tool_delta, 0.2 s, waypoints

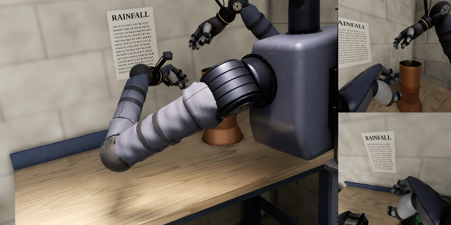R 85 163 1346, -61 77 -21, -33 0 94, 35, tips 15 22 125, 23 72 125, 6 72 126, -10 40 66, -21 39 60. L 23 282 1223, 66 68 32, 3 41 -91, 24, tips 15 -27 124, 24 -66 126, 7 -66 125, -10 -40 67, -21 -39 59. Base. Camera 1294, -4 30 95, 99 12 0

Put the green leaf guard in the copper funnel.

done
